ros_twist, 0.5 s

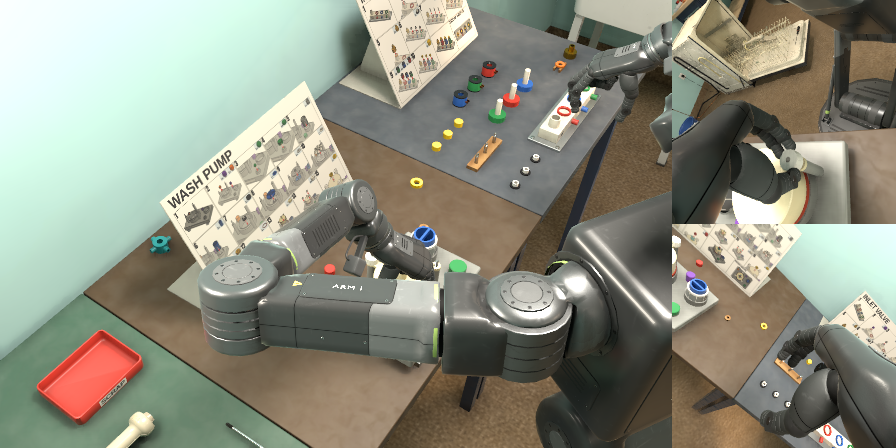R 420 -249 1143, 0 0 -100, 76 65 0, 62, tips 15 9 124, 24 85 126, 6 85 125, -10 40 66, -22 39 60. L 305 190 956, -1 2 -100, 49 87 1, 18, tips 15 -29 124, 23 -62 125, 6 -61 125, -10 -43 56, -22 -42 51. Base. Camera -332 608 1927, 63 -28 -72, -41 -91 1

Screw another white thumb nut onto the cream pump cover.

right_twist: {linear: {x: -0.001, y: 0.000, z: 0.000}, angular: {x: 0.00, y: 0.00, z: 0.00}}
right_gripper: {position: 0.062}
right_thumb: {thumb_x: 0.000, thumb_y: 0.000, thumb_z: 0.000}
right_index: {index_x: 0.000, index_y: 0.000, index_z: 0.000}
right_middle: {middle_x: 0.000, middle_y: 0.000, middle_z: 0.000}
right_ring: {ring_x: 0.000, ring_y: 0.000, ring_z: 0.000}
right_little: {little_x: 0.000, little_y: 0.000, little_z: 0.000}
left_twist: {linear: {x: -0.001, y: 0.001, z: -0.012}, angular: {x: 0.00, y: 0.00, z: 0.00}}
left_gripper: {position: 0.003}
left_thumb: {thumb_x: 0.000, thumb_y: 0.000, thumb_z: 0.000}
left_index: {index_x: 0.000, index_y: 0.000, index_z: 0.000}
left_middle: {middle_x: 0.000, middle_y: 0.000, middle_z: 0.000}
left_ring: {ring_x: 0.000, ring_y: 0.000, ring_z: 0.000}
left_little: {little_x: 0.000, little_y: 0.000, little_z: 0.000}
cmd_vel: {linear: {x: 0.000, y: 0.000}, angular: {z: 0.000}}
